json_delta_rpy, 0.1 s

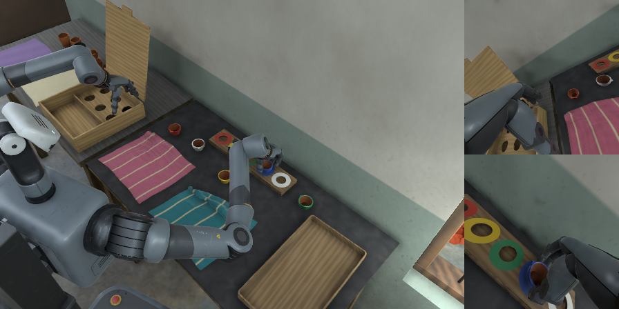R 694 -330 846, -1 1 -100, 98 -20 -1, 49, tips 17 12 124, 26 77 125, 6 77 125, -15 71 121. L 578 210 1037, 0 0 -100, -100 0 0, 96, tips 17 13 122, 29 -106 123, 6 -107 125, -18 -107 121. Base. Camera -239 -650 1945, 61 31 -73, 45 -89 0

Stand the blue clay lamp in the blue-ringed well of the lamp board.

{"right": {"grip": 0.57, "thumb": {"thumb_x": 0.0, "thumb_y": -1.9, "thumb_z": 0.0}, "index": {"index_x": 0.5, "index_y": 2.4, "index_z": 0.0}, "middle": {"middle_x": 0.0, "middle_y": 2.7, "middle_z": 0.0}, "ring": {"ring_x": -0.6, "ring_y": 3.4, "ring_z": 0.0}}}
